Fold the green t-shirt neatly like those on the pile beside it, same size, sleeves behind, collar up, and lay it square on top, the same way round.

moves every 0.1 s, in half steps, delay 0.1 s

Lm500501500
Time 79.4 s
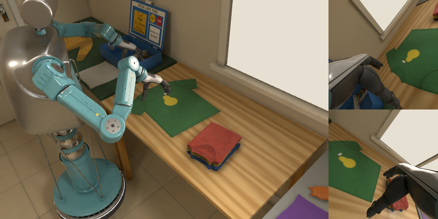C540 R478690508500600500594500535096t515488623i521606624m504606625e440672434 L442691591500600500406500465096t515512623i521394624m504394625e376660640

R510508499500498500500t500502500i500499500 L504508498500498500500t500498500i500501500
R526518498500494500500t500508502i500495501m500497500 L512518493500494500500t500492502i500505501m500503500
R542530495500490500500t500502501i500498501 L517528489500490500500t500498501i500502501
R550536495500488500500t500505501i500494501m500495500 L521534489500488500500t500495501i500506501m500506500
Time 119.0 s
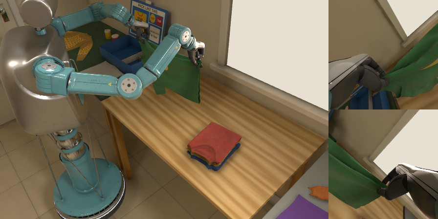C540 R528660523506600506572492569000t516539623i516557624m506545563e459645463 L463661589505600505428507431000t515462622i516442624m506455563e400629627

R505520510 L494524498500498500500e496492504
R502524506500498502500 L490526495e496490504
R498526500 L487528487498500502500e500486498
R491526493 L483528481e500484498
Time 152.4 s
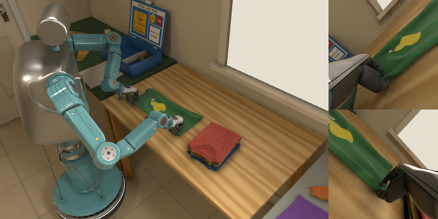C540 R501743497509599508573488568002t516534623i517558623m507544569e432697423 L440743565509599508427512432002t516465622i516441624m506457569e415669610

Rt500503499i500497500m500500497 Lm500500497
Rt500504499m500500497 Lt500497500i500504499m500500497
Ri500497499m500500497 Lm500500497
Rt500503500 Lt500497500
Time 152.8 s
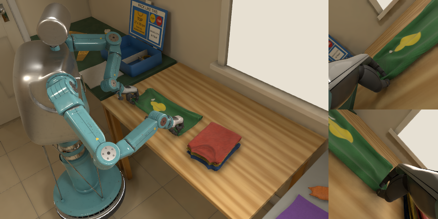C540 R501743498510599508573488568000t516536622i516556623m507544566e432697423 L440743565509599508427512432000t515463622i516442624m507457565e416669610

Rm500501498 Lt500497499i500504499m500499498
Ri500498500
Rt500502499 Lt500497499
Rt500503499i500498500 Lm500499499
Ri500497499
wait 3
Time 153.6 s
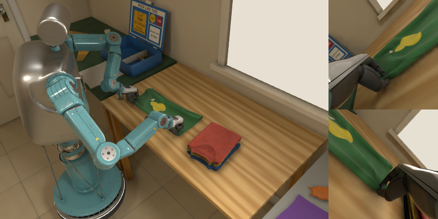C540 R501743498510599508573487568000t516538622i517555623m507545563e432697423 L441743565509599508427513432000t515462622i516443624m507455562e416669610

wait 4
R500498500 L500498502
R502488502 L502488502
R504478504500500502500 L504478504
R504470506i500498500 L504470504
R506466506498500502500 L504468506498500502500
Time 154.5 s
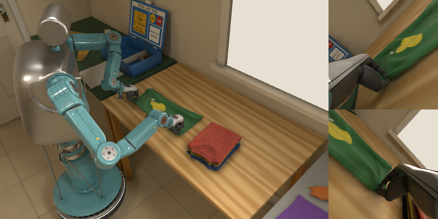C540 R502741498509599508573488568000t516538622i517554623m507545563e432697423 L441741566509599508427512433000t515462622i516444624m507455562e415668611

R506466506 L506466506e499472512
R506464506t500503500i500497499 L507464508e499468510
R506462506 L506462506
R506462506498500502500 L506462506498500502500
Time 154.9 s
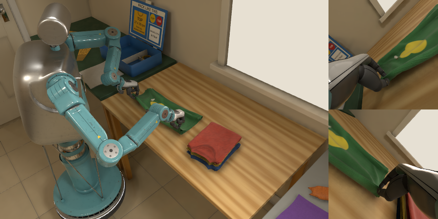C540 R503734499508599507573489568000t516538622i517554624m507545563e435694424 L442734567508599507427511432000t515462622i516444624m507455562e415662613

R507464508t500504499 L506464506
R505466508i500496499 L506466506
R504470506 L504470506
R504474504498498500500 L504474504500498502500
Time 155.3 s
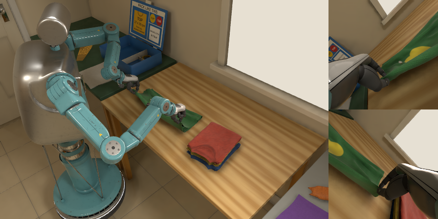C540 R504726500507600506573491568000t516539623i516555624m507545563e438692425 L443726568507600506427510432000t515462622i516444624m507455562e414657616

R504480504i501495499 L502480504
R502488502 L502488502
Rt501505499
Ri501495498
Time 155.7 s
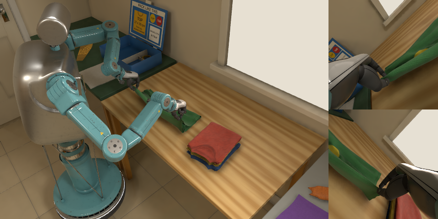C540 R505722501507600506572491568000t516539623i517554624m507545563e440691426 L444722569506600507427509432000t515462622i516444624m507455562e414655617

hold
Rt500506498
Ri500494498 L500500500498500500500
hold
Ri501494498
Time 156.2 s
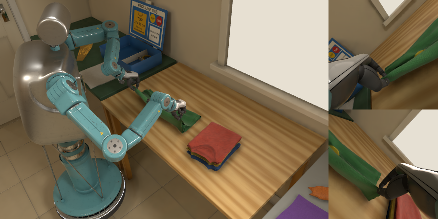C540 R505722501507600506572491568000t515539623i516554624m507545563e440691426 L444722569506600506427508432000t515462622i516444624m507455562e414655618

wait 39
R500498500 L500498500
R502492500 L500492502e502482498
R502484502 L502486502e502470498
R502478502 L502480502t500497500e502466496
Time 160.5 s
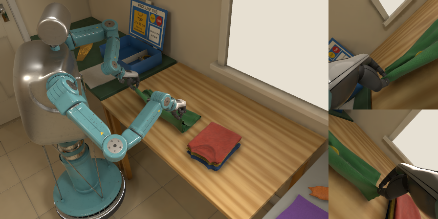C540 R505721501507600505572491568000t515540623i517554624m507545563e440691426 L444720569506600506427508432000t515462622i516444624m507455562e414653618

R502474504 L502474502e498468502
R502472504 L502470504i500504499e496472502
R504468504 L504468504i501504499
R504470502 L504468504t501497499
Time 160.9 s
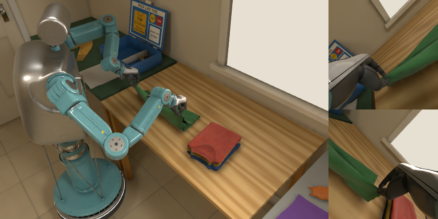C540 R505715502507600506572491569000t515540623i517553624m507545563e442689427 L445715570506600506427508432000t515461623i516444624m507455562e413647617

R504470504 L504468504i501505499e494464502
R502470504 L502470504t500496499e494456498
R502470504 L502472502e494460498
R502476502 L502478502
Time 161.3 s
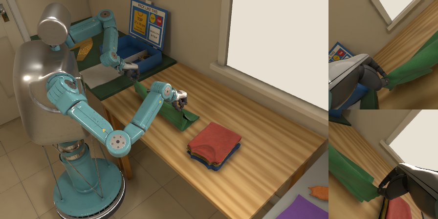C540 R506708502507600506572491568000t515540623i517553624m507545563e445687428 L445708570506600506427508432000t516461623i517444624m507455562e412640618

R504482502 L502482502t500495498i500505498
R502490500 L502490502
hold
Rt500499502i499501502m499499511
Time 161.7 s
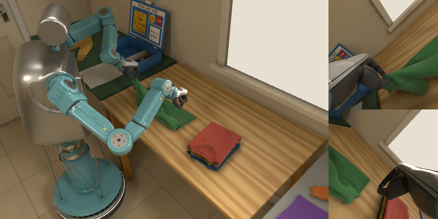C540 R507705503507600505572491568000t515541623i517552624m507545563e446686429 L446705571506600506427508432000t516461623i516445624m507455562e411637618

hold
Rt500501501i500499501
Rt500503500
Rt501504499i501495499
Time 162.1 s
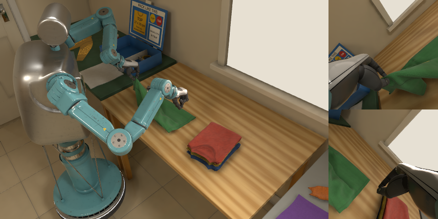C540 R507705503507600506572491568000t515540624i516553626m506544574e446686429 L446705571506600506427508432000t516461623i516445624m507455562e411637618

Rt501508497i501491497m500500497
Rt501509497i501489496
R498504502t501507497i501492497 L498502498
R494508502500502502500t501504499i501497499m500500501 L494508498
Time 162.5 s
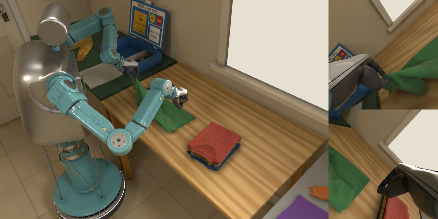C540 R507705503507600506572491568000t515541624i517551625m506544571e446686429 L446705571506600506427508432000t516461623i516445624m507455562e411637618

R492512503t500495500i499507500m500500503 L492512499500502500500
R490514501t500498500i500505500 L492514499
R490514501498500500500t500493500i499508500 L490518499
R490516503t500498500i499503500 L490520497
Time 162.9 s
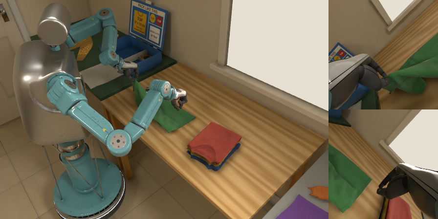C540 R505708503506600505573492568000t515538624i516556625m506544574e445687429 L444709570506600506427508432000t516461623i516445624m507455562e412639618

R488518503498502502500t500493500i499507500 L490520497498500502500
R486520503t500498500i499502500 L490520499
R486520503t500493500i499508500 L488522499
R488522503500502502500t501498500i500503500 L488524499500502500500
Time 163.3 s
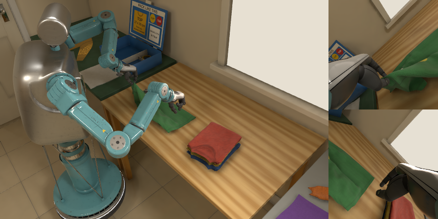C540 R502712504505600504574493567005t515533624i515561625m506544574e443689428 L441713570505600505427507432000t516461623i516445624m507455562e413642618

R488524503t500493500i499508500 L488526499
R486524503498502500500t501498500i500502500 L488526499498502502500
R486524503498502500500t500493500i500507500 L488528499e504512496
R486524503t500498500i500502500 L488528499498500502500
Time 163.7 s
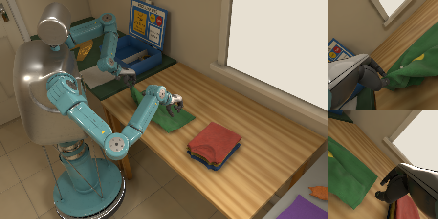C540 R499717504505600503575494566012t515528624i515566625m506544574e442690428 L439718569505600504426506433000t516461623i516445624m507455562e413645618

R488526503t500493500i500507500 L490528499
R488526503500502500500t500498500i499502500 L490526499498502502500
R488526503t500493500i499507500 L490528499498502502500
R488526503500502500500t500498500i500502500 L490528501
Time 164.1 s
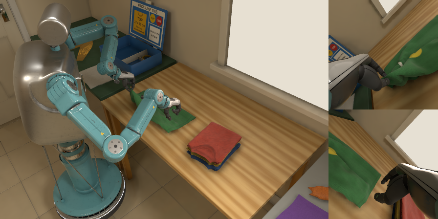C540 R497722505504600503576494565020t515523624i515571625m506544574e440692427 L437724569503600503425504434000t516461623i516445624m507455562e414648617

R490526503t500493500i500507500 L490526501498500502500
R490524503500502500500t500499500i500501500 L490526501
R490524503t500493500i500506500 L492526501498502502500
R492524503500502500500t500499500i500501500 L494524500
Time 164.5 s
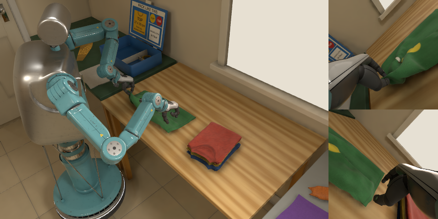C540 R495727505505600503576494564027t515518624i515576625m506544574e438695427 L435730569502600502425503434000t516461623i516445624m507455562e414652617

R494522502t500493500i500506500 L494522500
R494520502500502500500t500499500i500501500 L492522501498500502500e500508498
R494520502t500494500i500505500 L494520500
R494518502t500499500i500501500 L494518500
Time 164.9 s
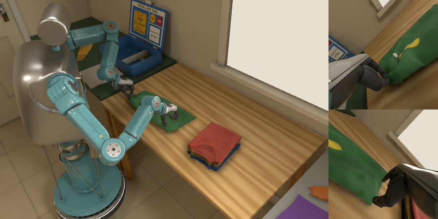C540 R493732506504600503577495563034t515513624i515581625m506544574e436697427 L433735569501600501425501434000t516461623i516445624m507455562e414655617

R496516500500502500500t500494500i500506500 L496516500498500502500
R496514500t500493500i500506500 L498514500
R496508502i500506500 L498510500
R498504502
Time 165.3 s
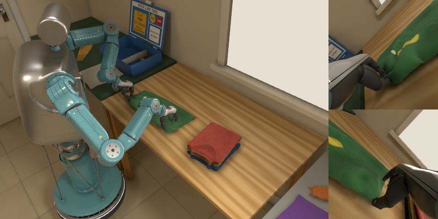C540 R492735506504600503578495563044t515506624i515587625m506544574e435698427 L433738569500600500424500434000t516461623i516445624m507455562e414658617

hold
R500500500
hold
R500502500 L500502502
R500506500 L500506502
R500510500 L500508500t500496499i500504499m500500502
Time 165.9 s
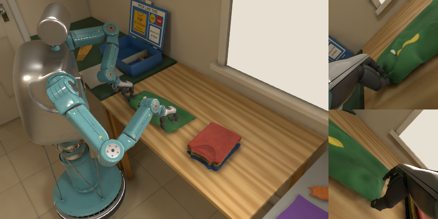C540 R492735506505600503578495563046t515505624i515589625m506544574e435698427 L432738569500600500424500434000t516461623i516445624m507455562e414658617

R500512500 L500508500t500501500i500499500m500501505
R500514500 L500508500t500508501i499492501m500502509
R500516500 L500508500t499506501i499495501m500501506
R502516500 L500510498t500511501i499490501
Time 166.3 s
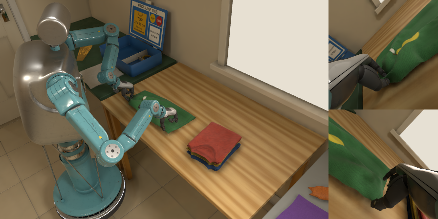C540 R492738506504600503578495563046t515505624i515589625m506544574e434699427 L432740569500600500425500434001t515465623i516441625m507457569e414659617

R502516500502500498500 L500512500t500504501i500497501m499500502
R500514502 L500510500t500507500i500493500
R500514502 L500510500t500504500m500500502
R500512500 L500508500m500500502e494518506
